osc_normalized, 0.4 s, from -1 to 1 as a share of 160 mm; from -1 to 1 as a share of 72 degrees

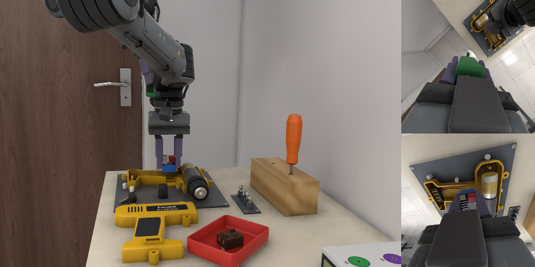R 212 3 51, 0 0 -100, 100 1 0, 33. L 197 172 240, 20 -26 -95, -76 -65 1, 46. Base. Camera 126 -878 297, 18 96 -19, 98 -18 2

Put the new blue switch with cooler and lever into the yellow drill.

[-0.001, -0.001, -0.114, 0.000, 0.000, -0.008, 1.00, 0.000, 0.000, 0.000, 0.000, 0.000, 0.000, 0.22, 0.000, 0.000, 0.000]
